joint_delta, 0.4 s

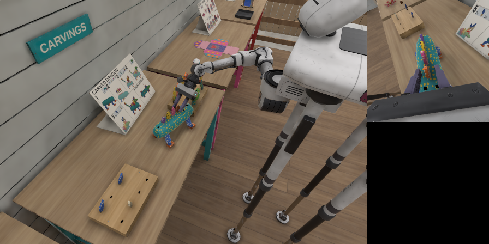R joints 72 90 -95 123 -64 48 -41, 666 78 162, 12 70 -70, 98 -18 -1, 34. Torso joints 671. Base. Camera 217 802 933, 34 -60 -72, -86 -51 2

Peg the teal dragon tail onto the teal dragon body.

R571487541441574634364500
